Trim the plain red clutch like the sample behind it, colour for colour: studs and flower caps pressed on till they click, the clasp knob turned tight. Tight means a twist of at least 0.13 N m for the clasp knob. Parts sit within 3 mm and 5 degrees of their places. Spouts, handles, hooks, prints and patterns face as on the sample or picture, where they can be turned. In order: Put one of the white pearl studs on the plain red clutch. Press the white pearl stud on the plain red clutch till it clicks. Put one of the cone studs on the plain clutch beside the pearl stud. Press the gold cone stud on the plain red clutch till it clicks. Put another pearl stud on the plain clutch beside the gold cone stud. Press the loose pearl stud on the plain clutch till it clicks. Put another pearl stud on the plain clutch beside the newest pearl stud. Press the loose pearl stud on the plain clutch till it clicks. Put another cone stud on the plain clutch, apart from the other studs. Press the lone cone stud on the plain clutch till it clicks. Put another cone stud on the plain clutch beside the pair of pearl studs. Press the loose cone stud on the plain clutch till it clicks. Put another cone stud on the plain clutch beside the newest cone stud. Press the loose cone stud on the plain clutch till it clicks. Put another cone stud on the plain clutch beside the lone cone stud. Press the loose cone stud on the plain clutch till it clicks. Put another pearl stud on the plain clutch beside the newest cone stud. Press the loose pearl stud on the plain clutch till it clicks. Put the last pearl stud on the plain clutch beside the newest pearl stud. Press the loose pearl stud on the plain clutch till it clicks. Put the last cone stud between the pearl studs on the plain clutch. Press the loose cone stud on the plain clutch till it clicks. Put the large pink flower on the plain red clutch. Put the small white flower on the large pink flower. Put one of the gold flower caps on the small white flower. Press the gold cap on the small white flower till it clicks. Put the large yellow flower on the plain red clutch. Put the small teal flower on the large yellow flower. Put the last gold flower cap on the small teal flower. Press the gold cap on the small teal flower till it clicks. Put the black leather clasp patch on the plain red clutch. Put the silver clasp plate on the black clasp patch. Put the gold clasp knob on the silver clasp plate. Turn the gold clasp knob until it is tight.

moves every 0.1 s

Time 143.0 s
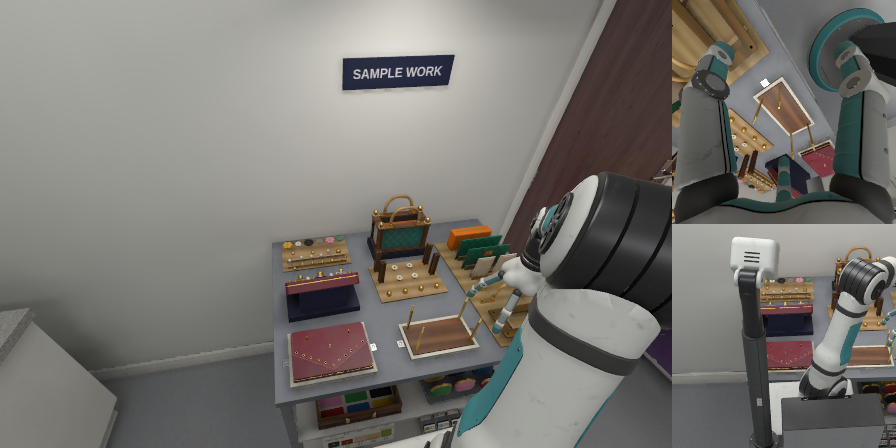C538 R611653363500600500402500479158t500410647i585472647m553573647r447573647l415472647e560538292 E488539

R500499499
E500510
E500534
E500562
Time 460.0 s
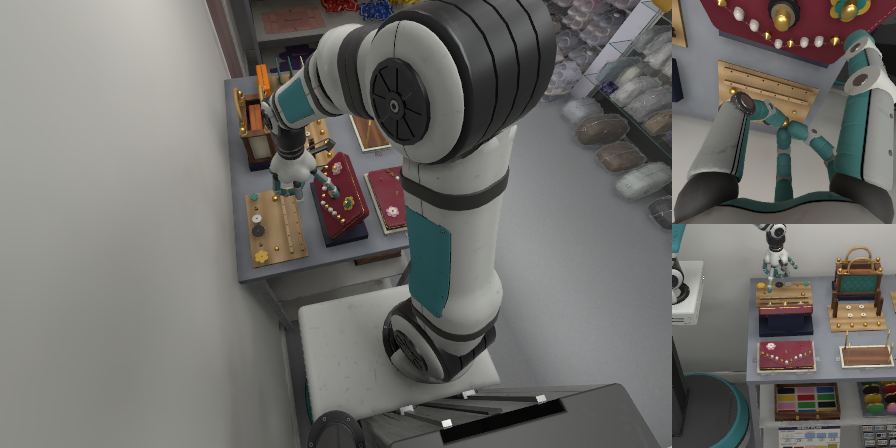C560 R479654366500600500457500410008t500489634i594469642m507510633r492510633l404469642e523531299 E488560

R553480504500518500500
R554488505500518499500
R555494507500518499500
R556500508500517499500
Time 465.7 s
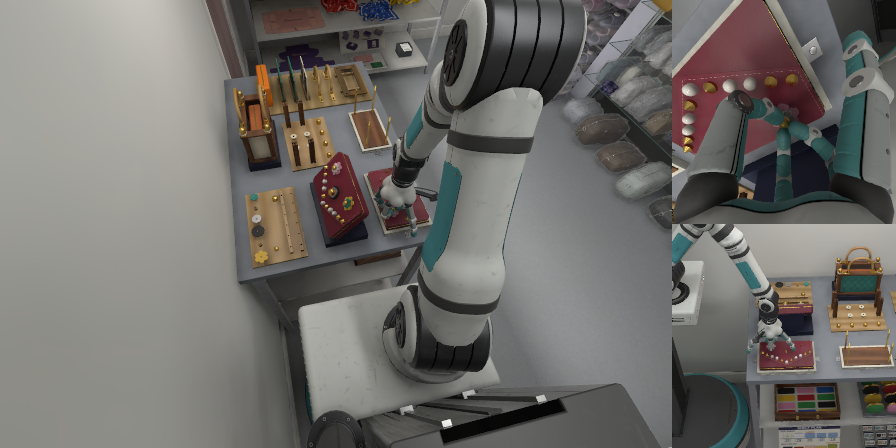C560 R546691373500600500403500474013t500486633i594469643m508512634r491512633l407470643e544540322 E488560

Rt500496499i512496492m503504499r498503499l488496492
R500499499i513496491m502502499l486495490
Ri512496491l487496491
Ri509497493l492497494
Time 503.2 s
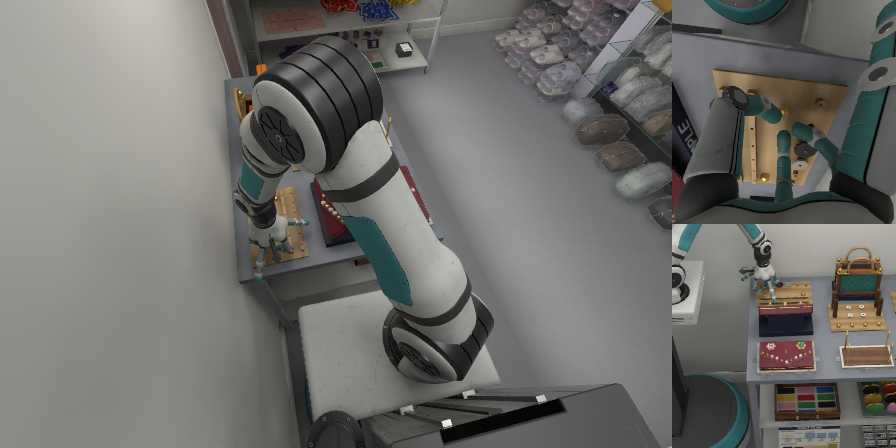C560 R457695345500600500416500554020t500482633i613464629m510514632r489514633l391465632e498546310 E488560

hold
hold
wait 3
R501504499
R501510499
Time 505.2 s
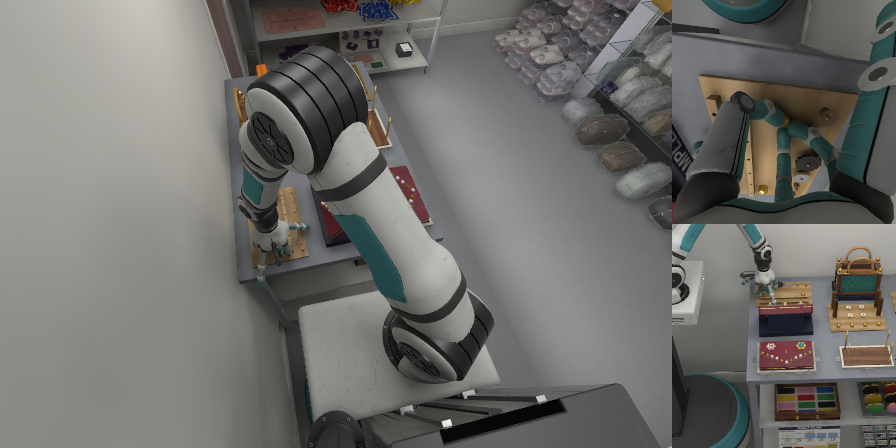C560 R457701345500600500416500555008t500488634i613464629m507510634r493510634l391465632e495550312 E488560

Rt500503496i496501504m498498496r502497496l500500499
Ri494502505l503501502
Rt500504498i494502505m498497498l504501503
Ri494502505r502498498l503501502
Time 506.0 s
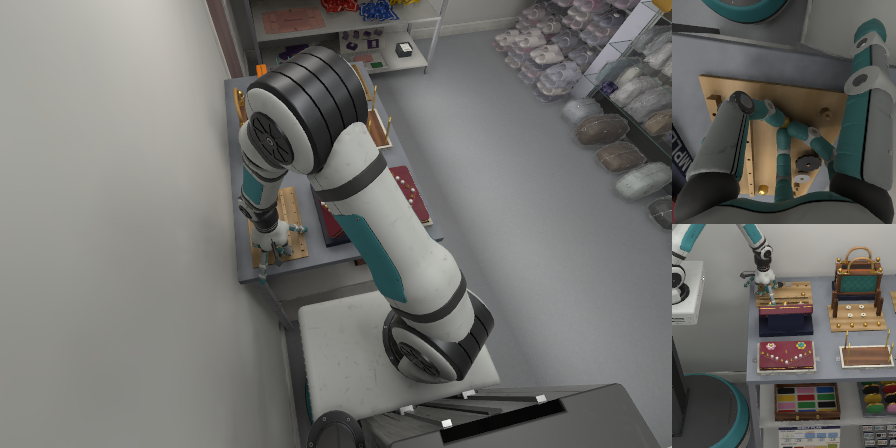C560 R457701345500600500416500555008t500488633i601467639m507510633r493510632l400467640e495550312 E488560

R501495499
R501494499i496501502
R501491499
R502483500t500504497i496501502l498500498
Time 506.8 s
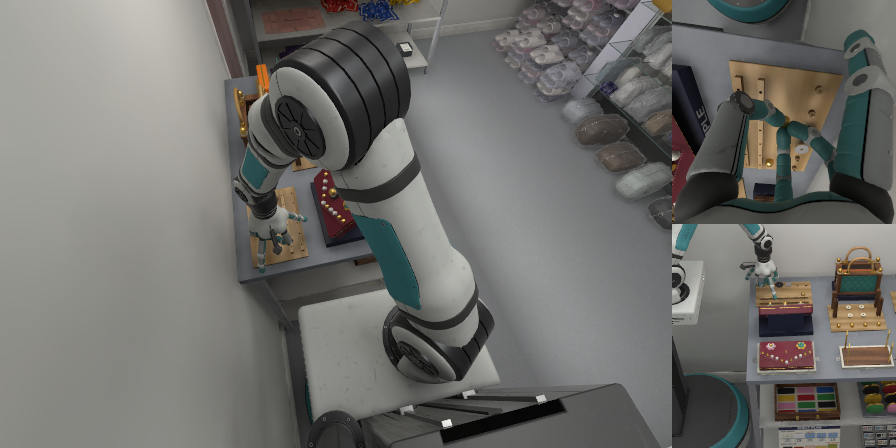C560 R459684347500600500416500555008t500488633i594469642m507510633r493510632l403469642e505540306 E488560

R519452519
R524456522
R529459524
R533464526
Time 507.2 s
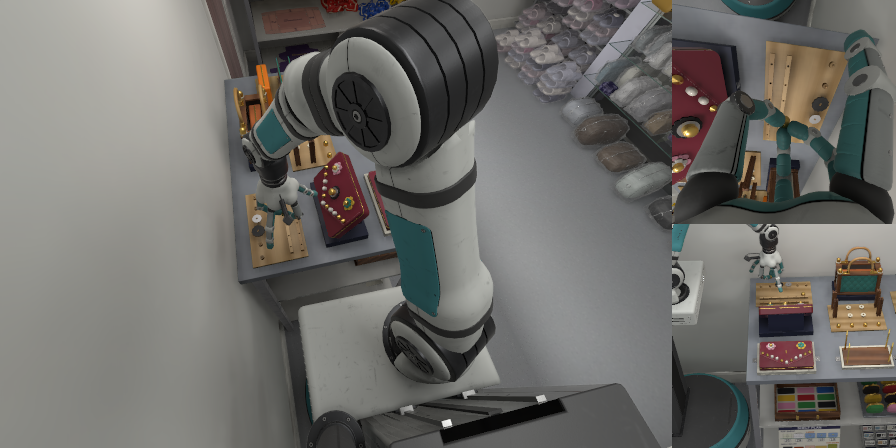C560 R468665357500600500416500555008t500488633i594469642m507510633r493510632l403469642e518533300 E488560

R537467526
R540472525i499500501m498496497r502498499
R543476525
R546480525
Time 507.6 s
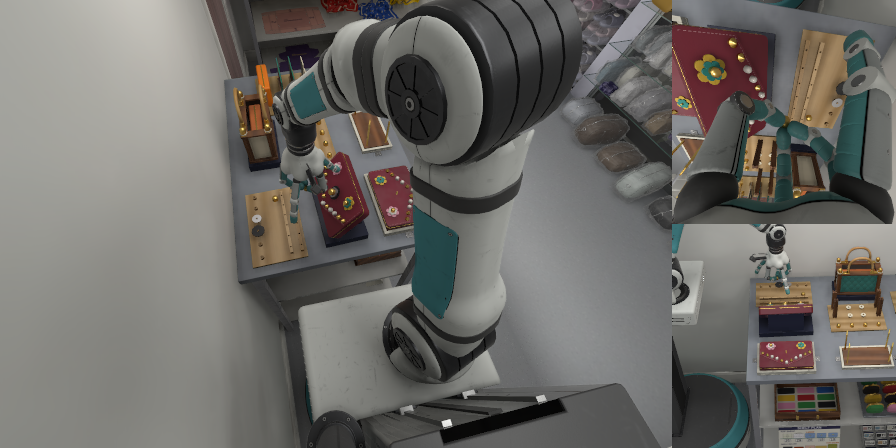C560 R485653368499600500416500554008t500489633i594469643m507510633r493510633l403469642e527530298 E488560

R547483525
R548488525
R549493525
R549498526
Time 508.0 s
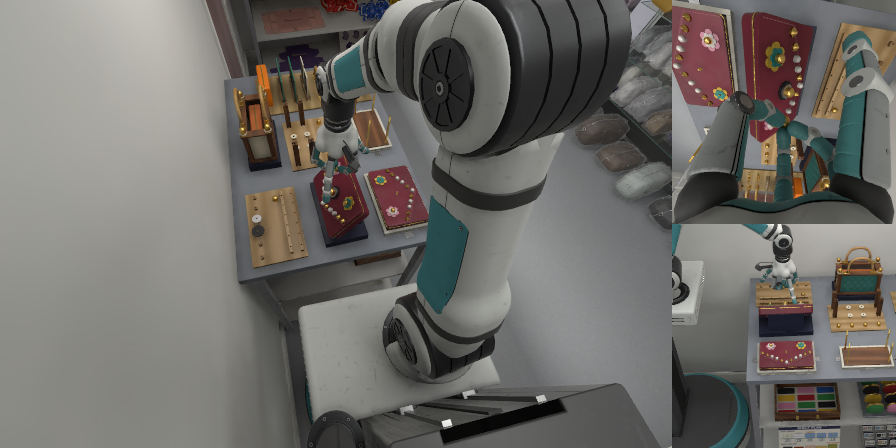C560 R505648379499600499416500554008t500489633i593469643m507510633r493510633l403469642e533529299 E488560

R549502526
R548509526
R545515527
R541523527
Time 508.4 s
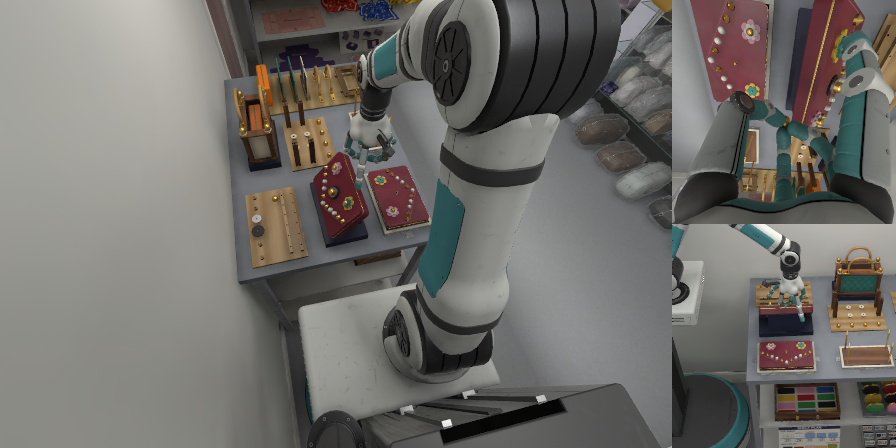C560 R524652391499600499416500554008t500489633i593469643m507510633r493510633l403469642e537532308 E488560

R536530526
R528538523
R520544520
R512543513
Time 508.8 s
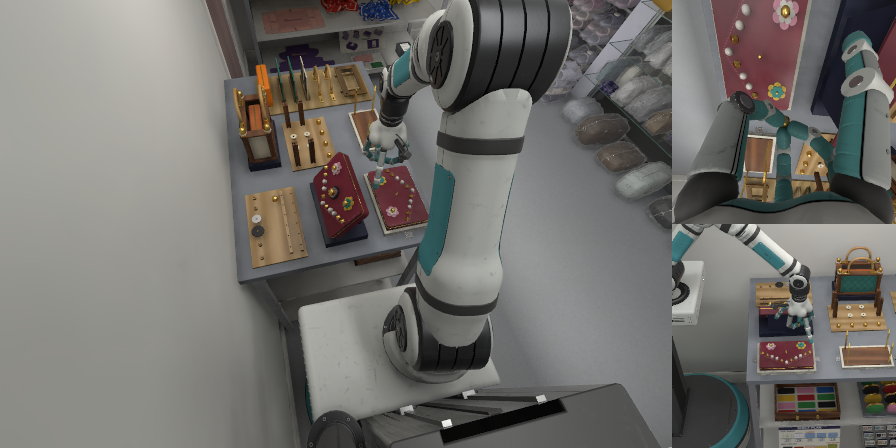C560 R537667402500600499416500554008t500489633i593469643m507510633r493510633l403469642e540541323 E488560

R507537507
R503526503m497497496r503499498
R501516500
R500507499
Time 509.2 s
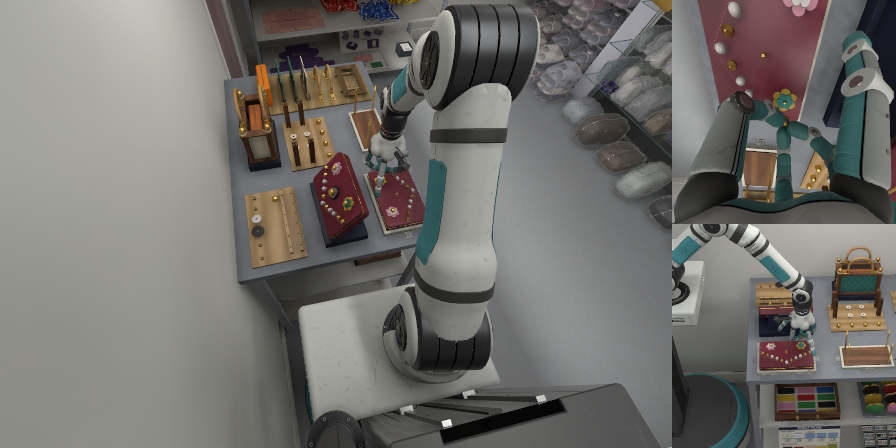C560 R539680404500600500416500554008t500489632i593469643m507510633r493510633l403469642e540547330 E488560

R500503499
hold
hold
hold
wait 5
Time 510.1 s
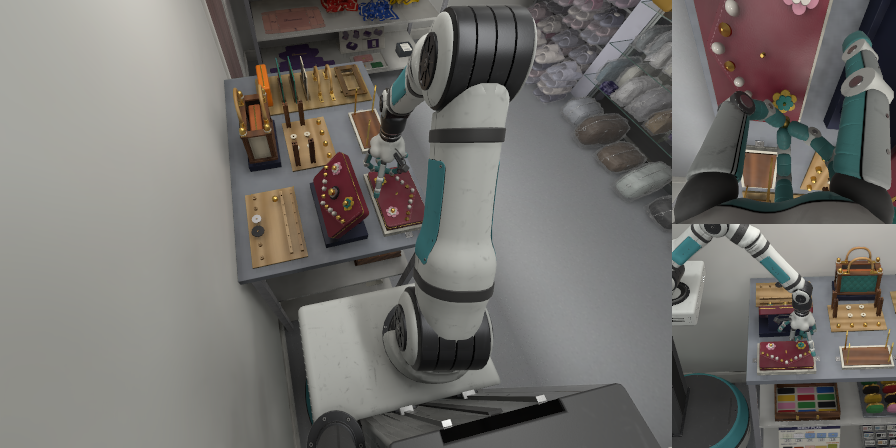C560 R538681404500600500416500555008t500489632i593469643m508510632r493510633l403469642e540547331 E488560

hold
R501506499
R501513499
R501516499
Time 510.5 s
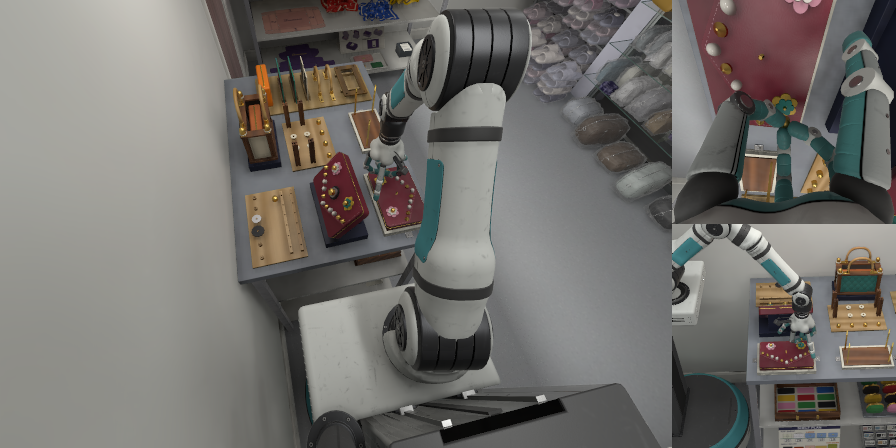C560 R538684404500600500416500555008t500489632i593469643m508510632r493510633l403469642e540548332 E488560

R500515500
R500511499
R500506499
hold
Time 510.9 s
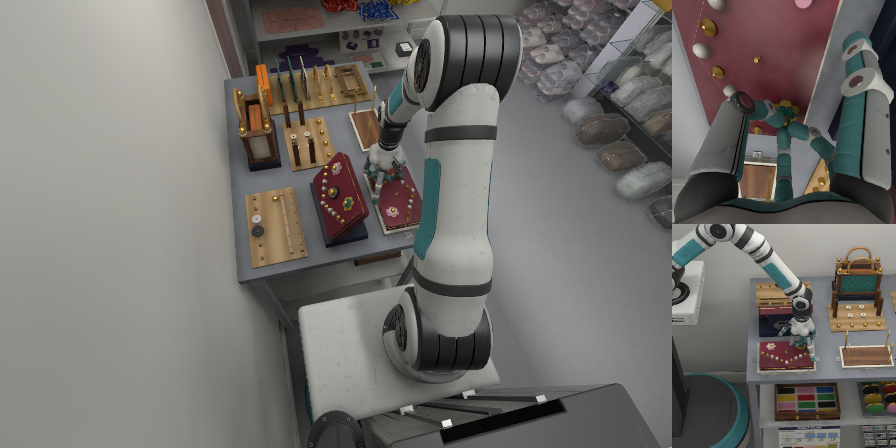C560 R538689404500600500416500555008t500489632i593469643m508510632r493510633l403469642e540551335 E488560

R501500499
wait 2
R501500499
R500501499
R500502499
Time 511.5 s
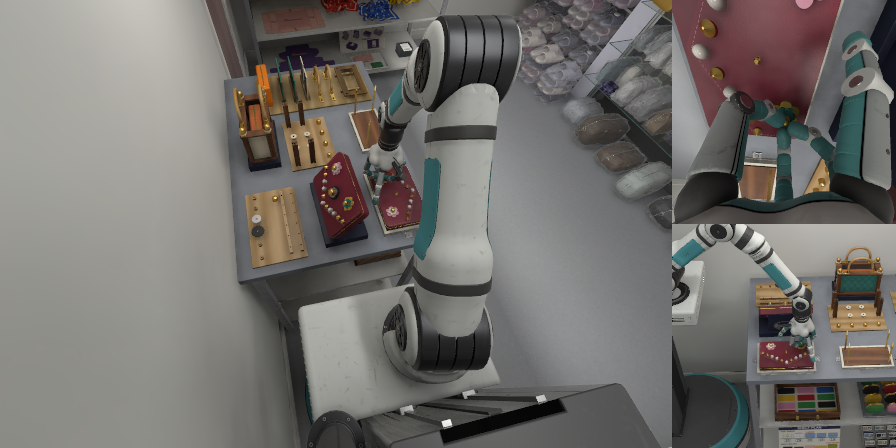C560 R538689404500600500416500555008t500489632i593469643m508510632r493510633l403469642e540551335 E488560

R500502500
hold
hold
R501499499m496497497r503499499
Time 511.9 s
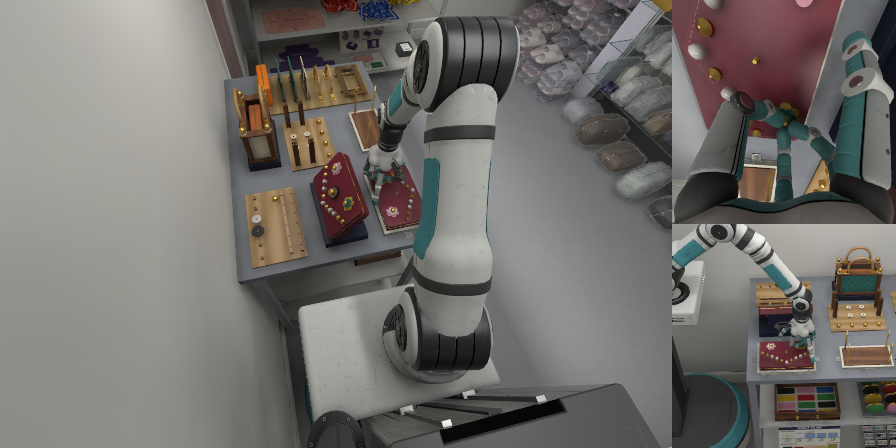C560 R538690404500600500416500555008t500489632i593469643m508510632r493510633l403469642e540552335 E488560

hold
hold
hold
R501500500t500502498m497498497r502499499l496499497
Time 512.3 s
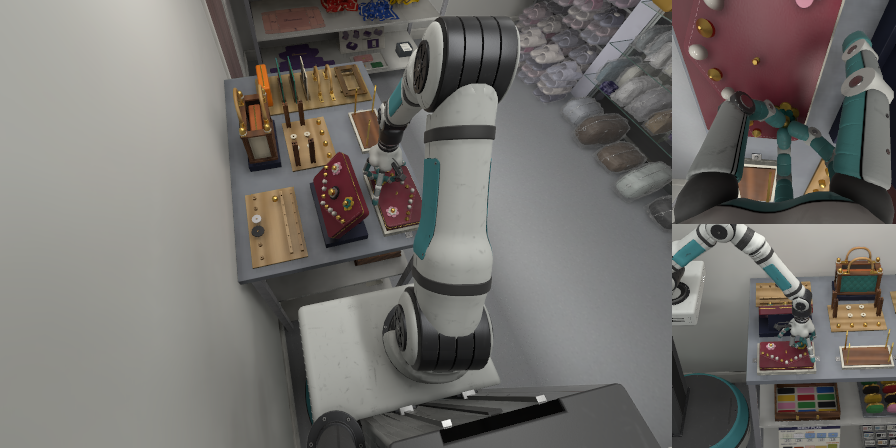C560 R538690404500600500416500555008t500489632i593469643m507510633r493510633l403469642e540552335 E488560

Rt500501499m499499499r501500499l499499499
Rt500499500m500501500r500501500l499500500
Rr499501500
Rt500499500m501501500
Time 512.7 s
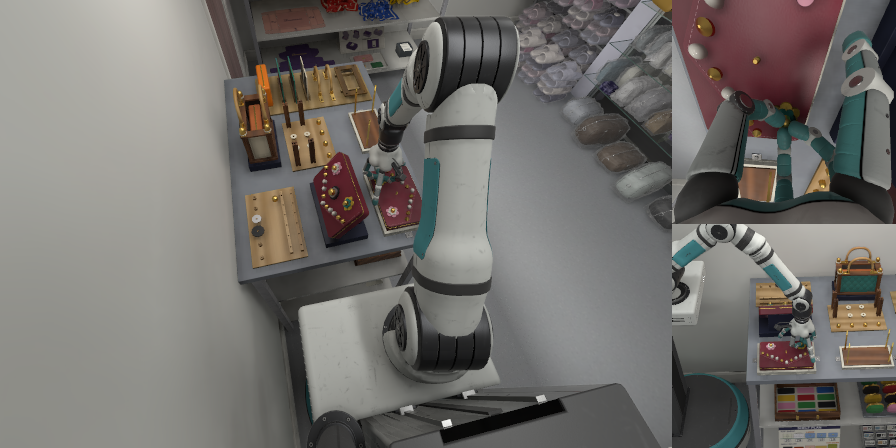C560 R538690404500600500416500555009t500488632i593469643m508511633r493511633l403469642e540552336 E488560

Rt500497500i505499497m502502500r498502500l496498497
Rt500494500i512496492m503504500r497504500l490497493
Ri513496491m502503500l491497493
R500500499i512496491l492497493
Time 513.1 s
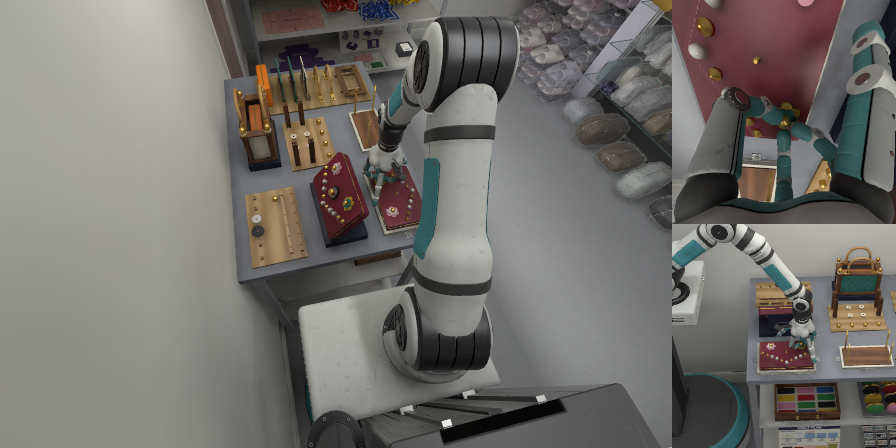C560 R539690404500600500416500555018t500483632i603467637m510514633r490514633l396466637e540552336 E488560

Ri509497493l493497494
Ri506498495l494498494
hold
Ri501500499
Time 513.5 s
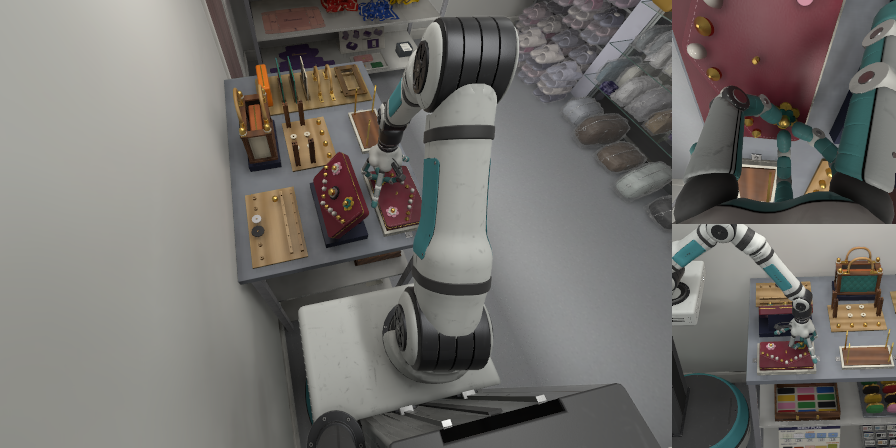C560 R538691404500600500416500555020t500482632i611464631m510514633r489515633l390464632e540552336 E488560

Ri502499498
R501499499i503499497l498499498
Rl498499498
R501497499i501500499
R500495499i501500499
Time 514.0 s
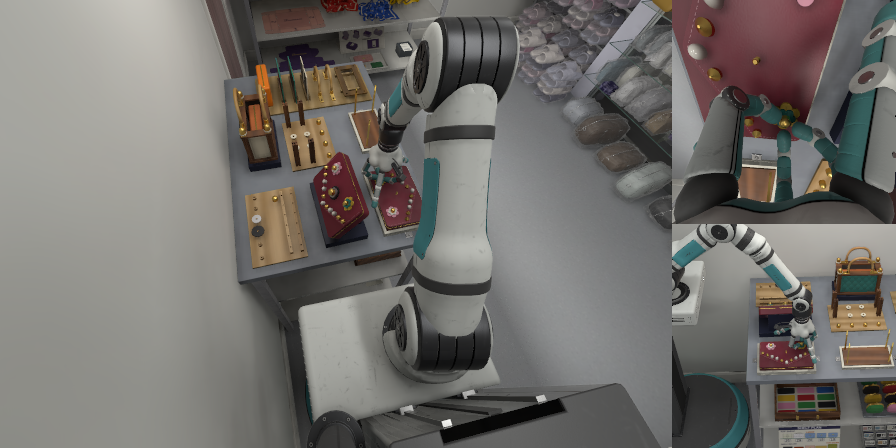C560 R538690404500600500416500555020t500482632i612464630m510514633r489515633l392465634e540552335 E488560

R500494499
R501494499i502499498
R501496499
hold
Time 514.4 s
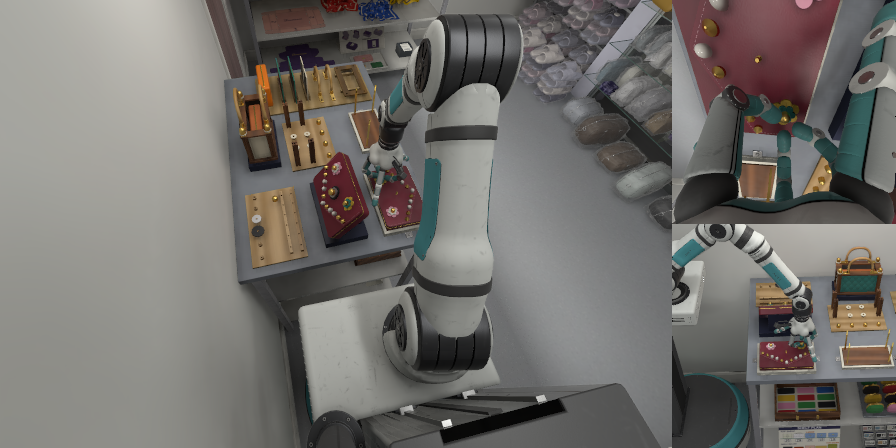C560 R539688404500600500416500555020t500482632i612463630m510514633r489515633l392465634e540551334 E488560

Rt500501500i501500499m499499500r501498499l495498495
Rt500505500m497496500r503495499
R500499499
Rt500505500m497496500r503496500
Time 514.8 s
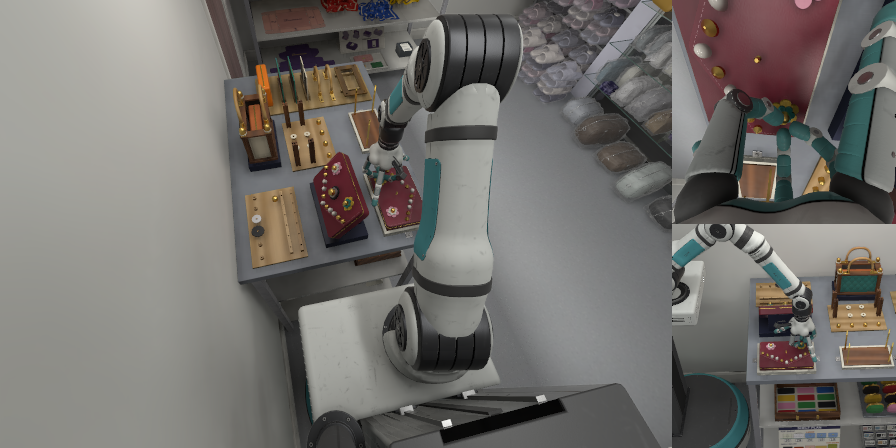C560 R538688404500600500416500555011t500486632i611464631m508511633r492511632l391464633e540551334 E488560

Rt500505500m497496500r503496500l496499496
Rt500505500m497496500r503496500
Rt500505500m496496499r503496500
Rt500505500m496495500r504496500
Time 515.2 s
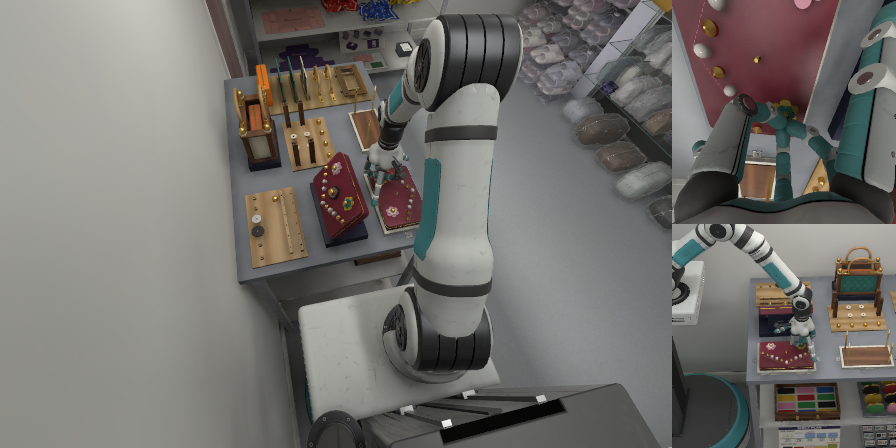C560 R538688404500600500416500555002t500492632i611464631m506507634r493507633l391464633e540551334 E488560

Rt500501500m497498500r503498500
Rt500506495i500500499m494494494r505495494l497499498
Rt500503497i494502505m496496495r504497496l504501503
R501502499t500503499m496497497l503501503
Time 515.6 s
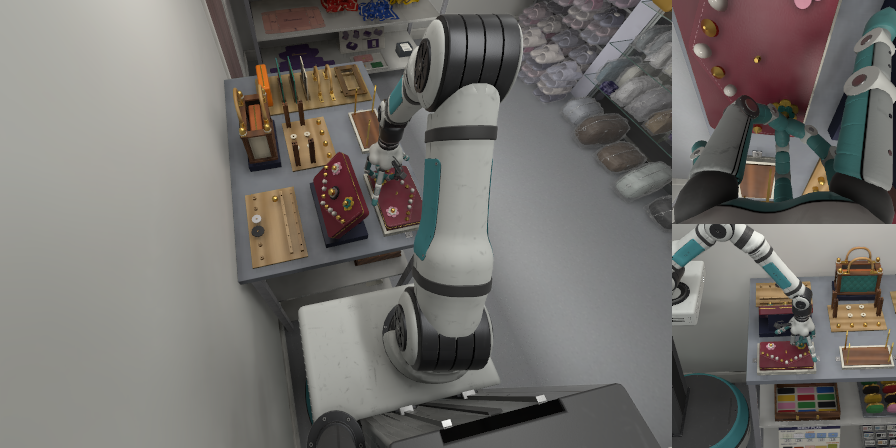C560 R538688404500600500416500555000t500494632i606466635m506505634r494505633l392465634e540551334 E488560

R501506499i498501502r504498498l504502504
R500508499t500502499l504501503
R501510499i503499497m497498498r503499498l501500500
R501513499t500510492i503499498m492492492r508493492l498500498
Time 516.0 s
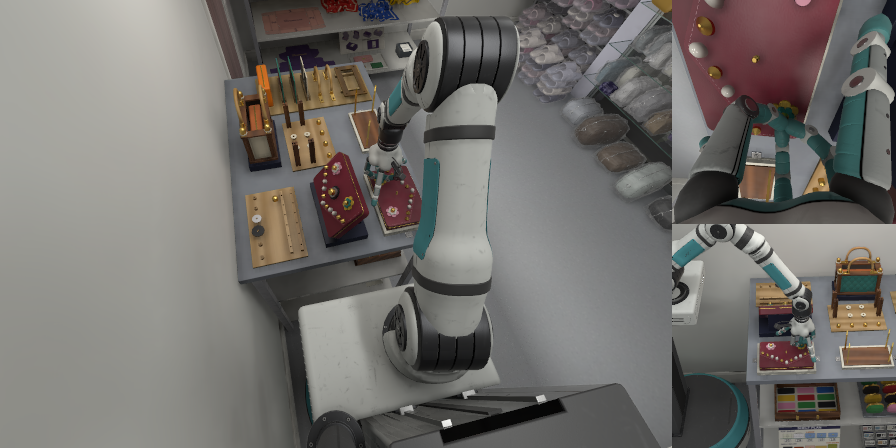C560 R538690405500600500416500555000t500494631i604466637m506505632r494505632l398467639e540552336 E488560

R501515498t500517485i501499499m488487486r512487486l496499497
R502517498t500520481i499500500m485484482r514484482l498500499
R502519498i498501501l501500500
Ri498501502l502501502
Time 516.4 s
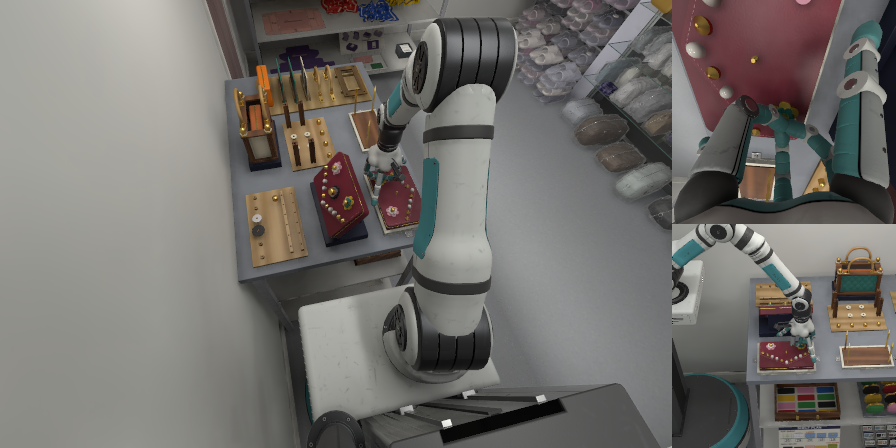C559 R538690406500600501416499555000t500495630i600468640m507504630r494504630l398467638e540552338 E488560

Rl503501502
Ri501500499l505502503
R502519498l504501503
R502518498t500519483m485484484r514485484
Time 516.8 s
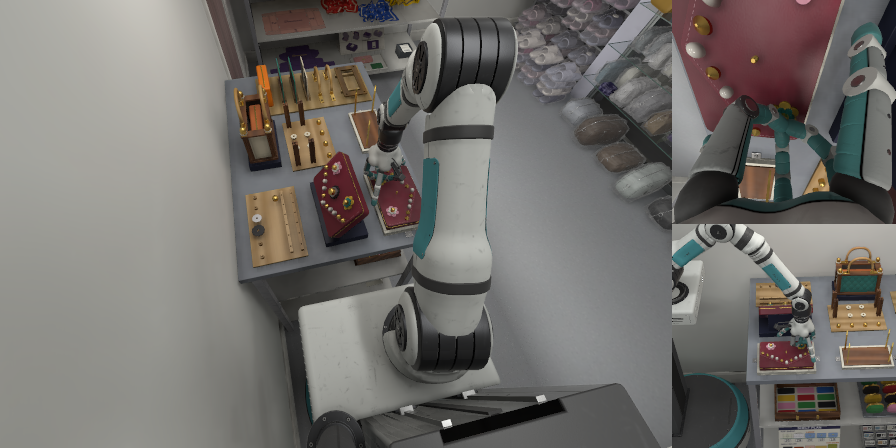C559 R538690406500600501416499555000t500495630i600468640m507504630r494504630l402468641e540552338 E488560

R502512498t500512489i503499498m489490490r510490490l497499498
R502504498t500498498i509497493m498501498r502502498l494498496
R502497498t500488502i512496490m504510502r496510502l488496490
R501488498t500495503i508497493m500504502r500504502l488496490
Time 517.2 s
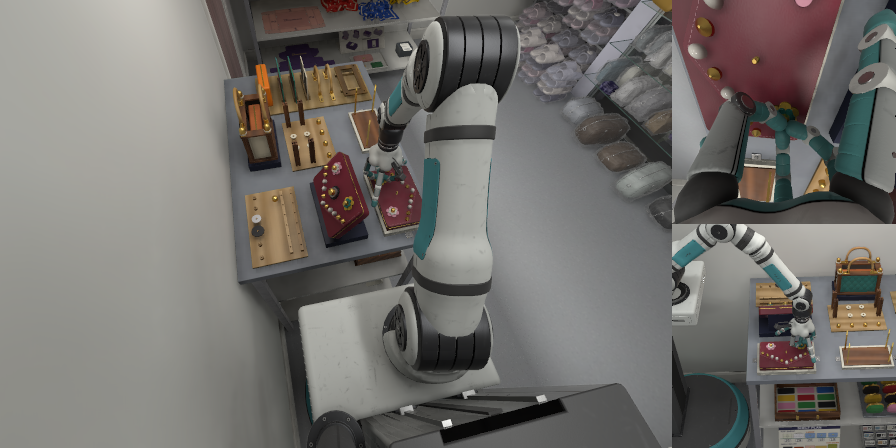C560 R538689404500600500416500555007t500488630i609465633m508509631r493508630l396466637e540552335 E488560

R500475498501496500500t500495504i506498495m501505503r498505503
R498465497501493500500t500495501m502504501r497504501
R492456495500490500500t500492500m504507500r495507500l494498495
R485451492499487500500t500490500m506509500r494509500l494498495
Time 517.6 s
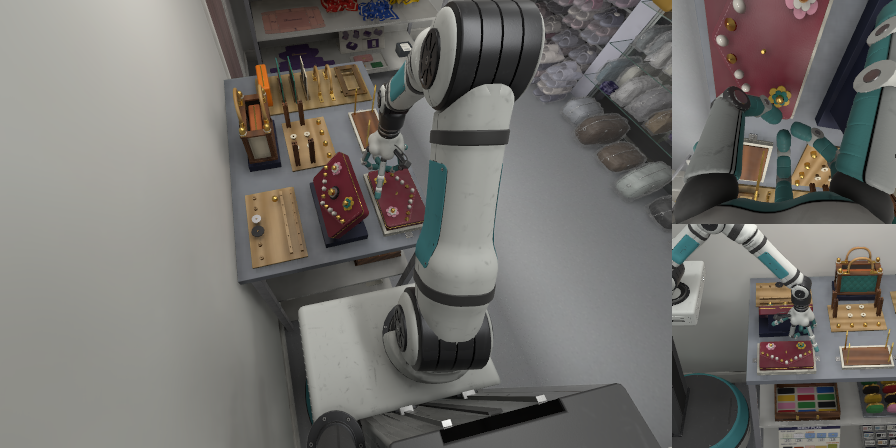C560 R536674403500600500410500544020t500481632i613464629m510514632r489514632l391465633e539545328 E488560

R477452488500486500500t500489500m507510500r493510500l494498494
R469457485500487500500t500490500m506508500r494508500l497499497
R460467482499487500500t500494500
R454476482499486500500
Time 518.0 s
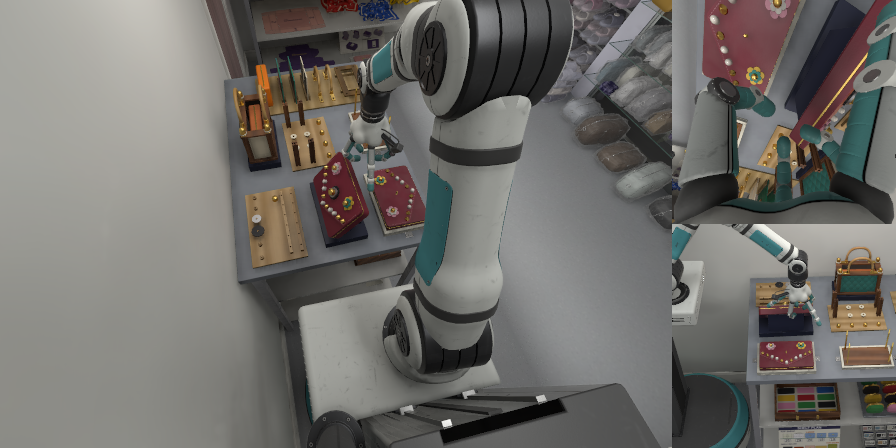C560 R521657396501600500403501525042t500471632i613464629m517523632r483523632l387463629e535536315 E488560

R451486481500486501500
R450493480500487501500
R449501480500487500500
R449507481499486500500
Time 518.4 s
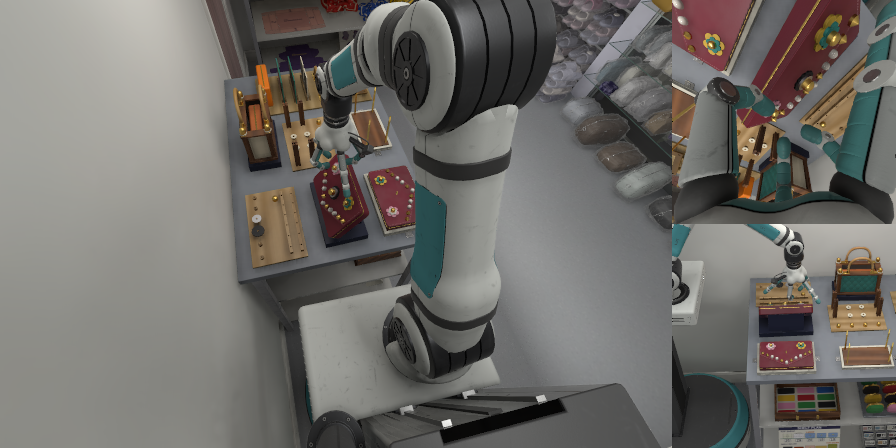C560 R499655388501600501400501505043t500470633i613464629m517523632r483523632l387463629e529534310 E488560

R450513481499486501500
R451516481500487501500
R452519481500487501500
R454522480500486501500
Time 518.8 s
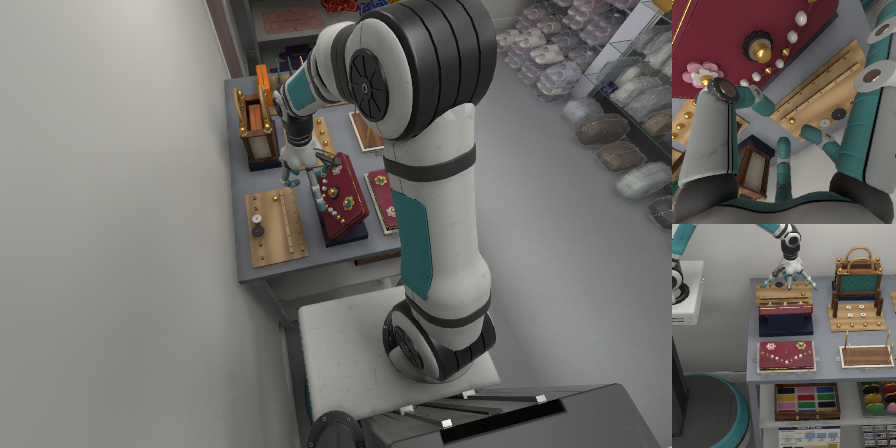C560 R478663380501600500401501485043t500470633i613464629m517524632r483523632l387463629e520537311 E488560

R456525480500486501500
R457526479500487501500
R458528477500487501500
R460529477500487501500
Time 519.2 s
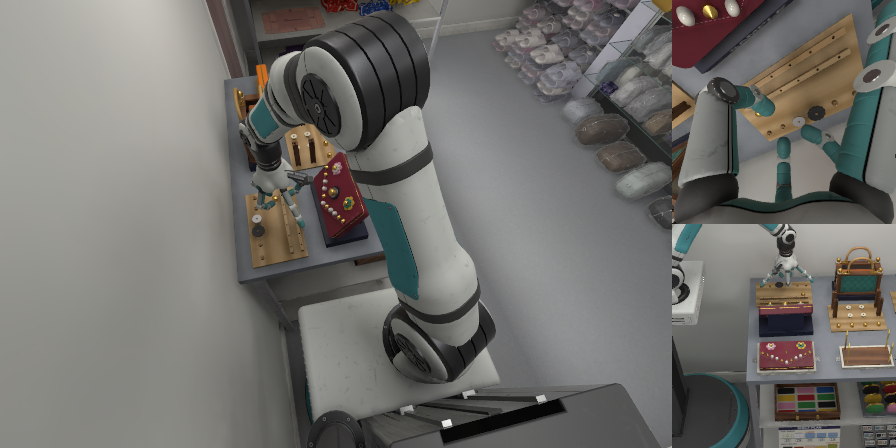C560 R459675371501600500406501466043t500470633i613464629m517524632r483523632l387463629e509542313 E488560

R462531476500486501500
R464532475500487501500
R470530478500492501500
R478526482500496501500
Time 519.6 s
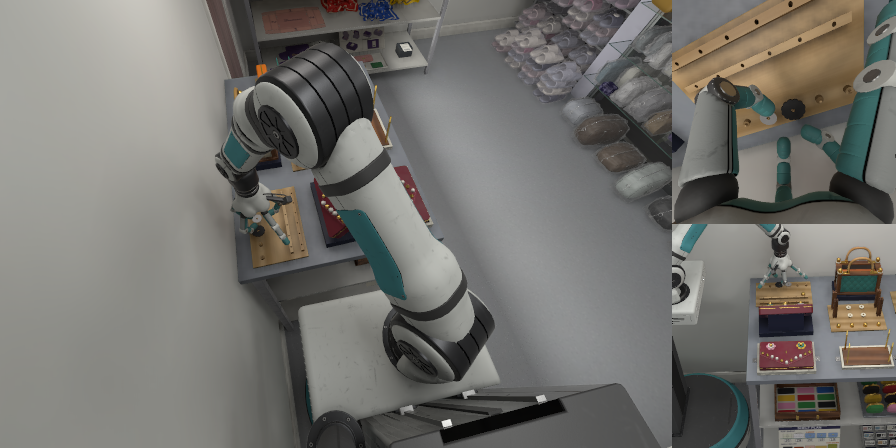C560 R445689362500600500412500452043t500470633i613464629m517524632r483523632l387463629e497550315 E488560

R488518488
R495511493
R499506497
hold
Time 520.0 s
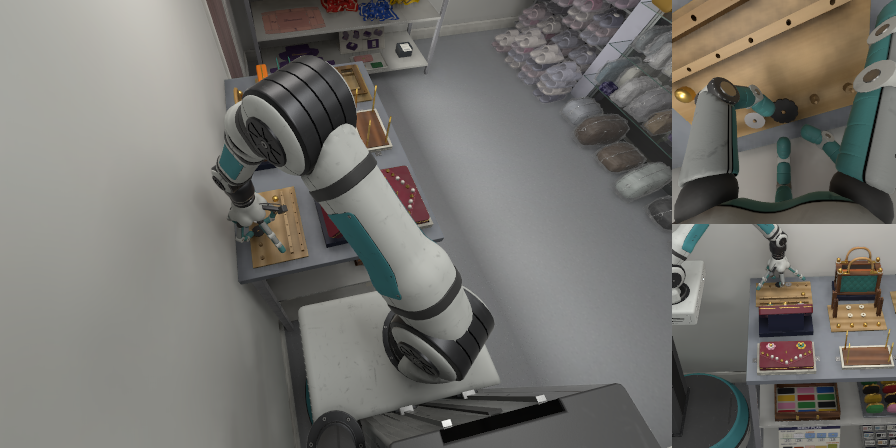C560 R442694359500600500413500451043t500470633i613464629m517524632r483523632l387463629e493553315 E488560

R501500500
hold
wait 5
R501504499
R501509499500501500500
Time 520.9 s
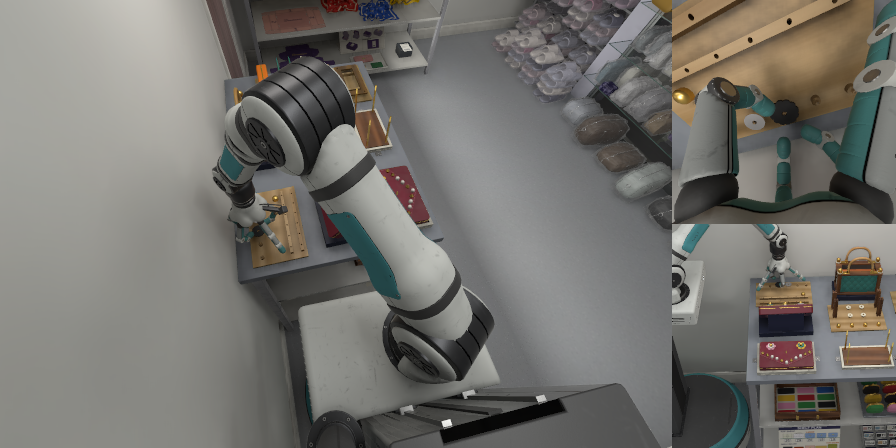C560 R442695359500600500413500451043t500470633i613464629m517524632r483523632l387463629e492554316 E488560

R501511499
R501510499
R501507499
R501504499
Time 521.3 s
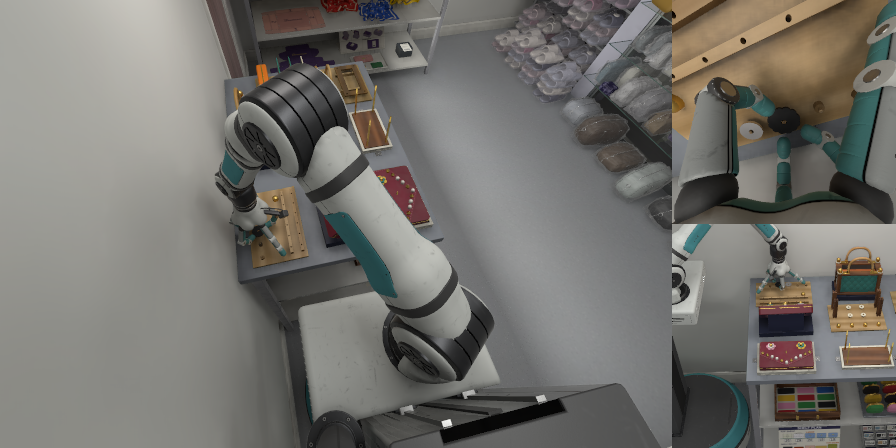C560 R442699359500600500412500452043t500470633i613464629m517524632r483523632l387463629e491557317 E488560

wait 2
Rt500499500m499499500r501499500
Rt500502500m497496500r503497500
hold
Rt500504500m497496500r503497500
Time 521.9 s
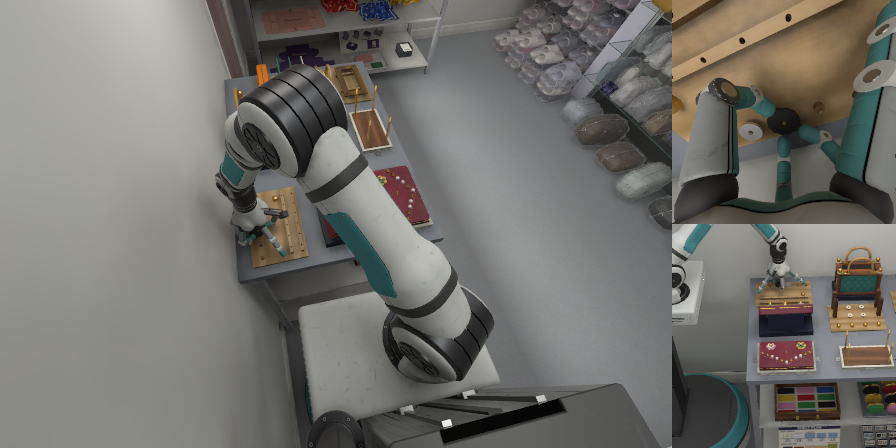C560 R442699359500600500412500452038t500472632i613464629m515521632r485521632l387463629e491557317 E488560

Rt500505500m497496500r502496500
Rt500505500m497496500r502496500
Rt500500499m500499499r499500500
Rt500500499i498500501m500499499r500500499l503501502
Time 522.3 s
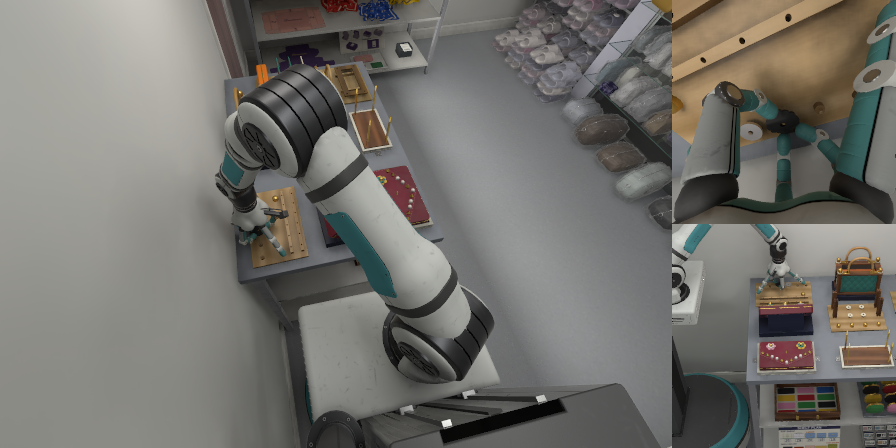C560 R442699359500600500412500452031t500475633i613464629m513518633r486519633l387463629e491557317 E488560

Ri497501502m500500499l504501504
Rt500502499i496501503m499499499r501499499l504501504
Ri497501503r501499500l504501503
Rl501500501
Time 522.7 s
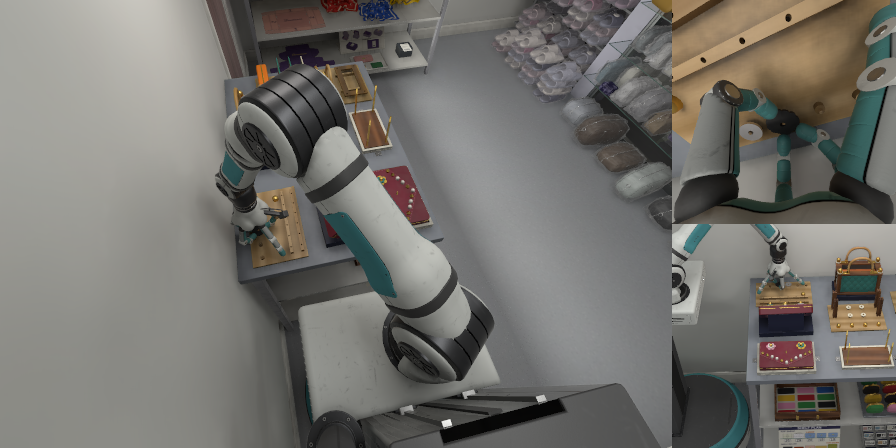C560 R442699359500600500412500452032t500475632i609465632m514518632r486519632l391465633e491557317 E488560

Rt500501500i497501502
Ri498501502l501501501
R501497499l500501500
R501495499
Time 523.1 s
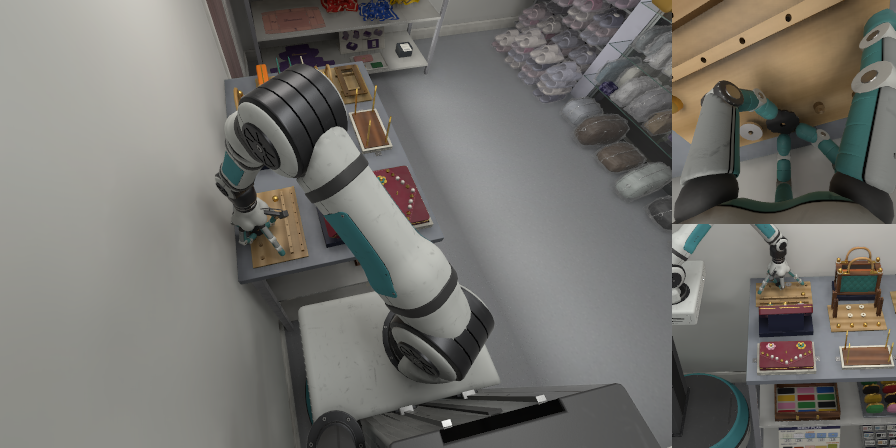C560 R442699359500600500412500452032t500475633i607465634m514518632r486519632l392465634e491557317 E488560

R501494499l501500500
R501491500
R503483500
R507474501500501500500
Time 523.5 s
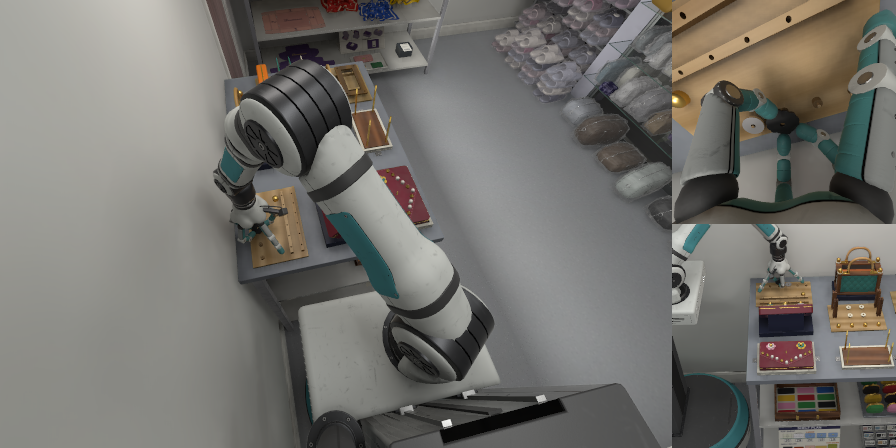C560 R442695359500600500412500452032t500475633i607466635m514518632r486519632l394465634e492554316 E488560

R515464503500507500500
R524457507500513500500
R532457509500516500500
R538460510500518499500
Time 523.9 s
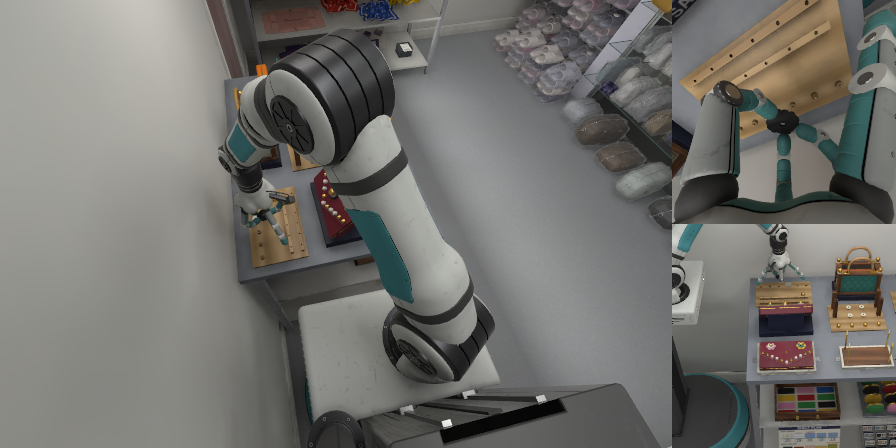C560 R451679362499600500406499466032t500475633i607466635m514518632r486519632l394465634e503544311 E488560

R542464511500518499500
R545468512500518500500
R547471512500519500500
R548473512500519500500
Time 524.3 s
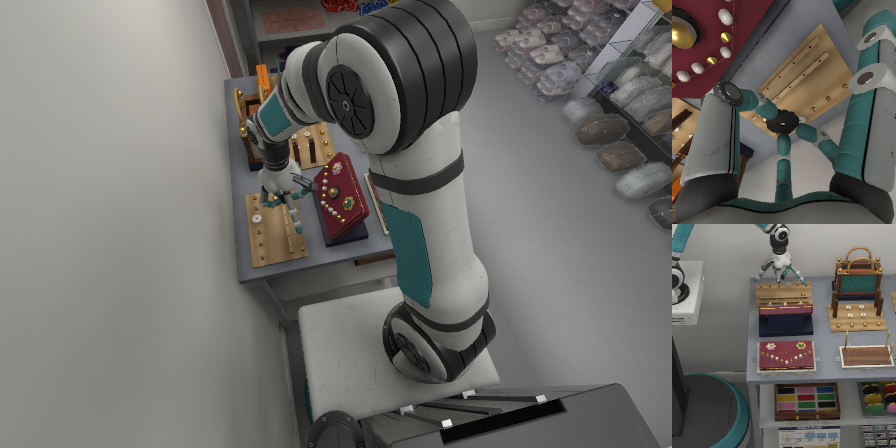C560 R469665367499600500400499493032t500475633i607466635m514518632r486519632l394465634e516535306 E488560

R549476512500518499500
R551479513500518499500
R552481513500518499500
R552483513500518500500
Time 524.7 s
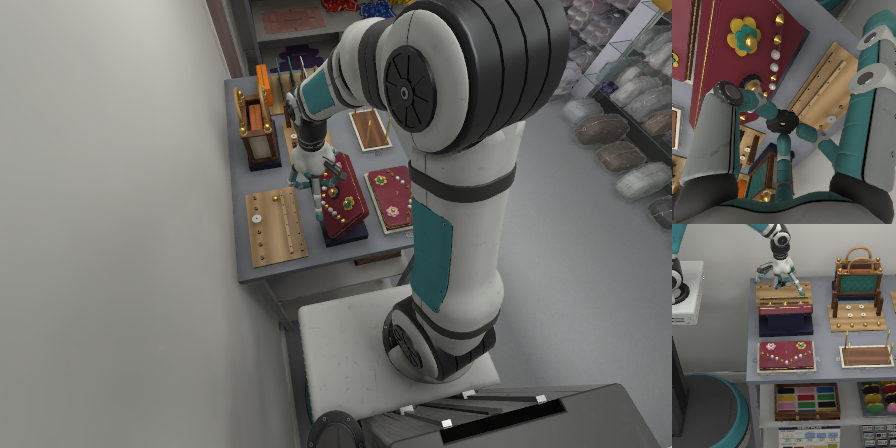C560 R490656373500600500402500521032t500475633i607466635m514518632r486519632l394465634e527531301 E488560

R553486513500519500500
R554489513500519499500
R554494514500518499500
R554497514500518499500
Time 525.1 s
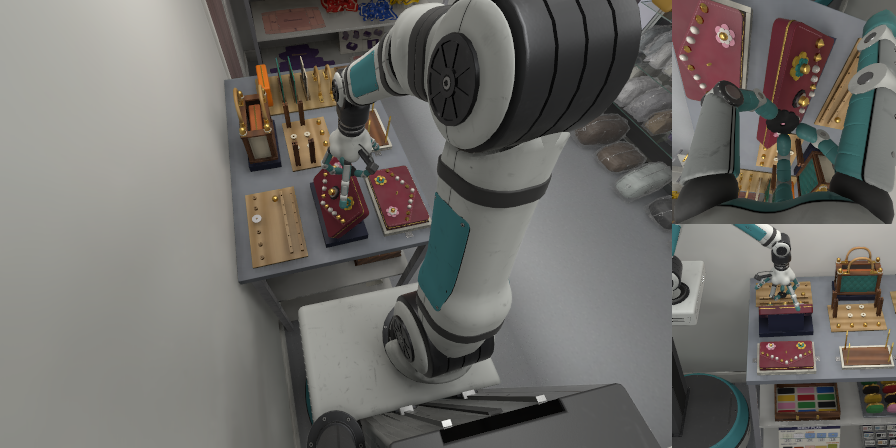C560 R513651379499600500412499547032t500475633i607466635m514518632r486519632l394465634e534529299 E488560

R554502514500518499500
R554507514500518500500
R551515514500519500500
R548523513500519499500
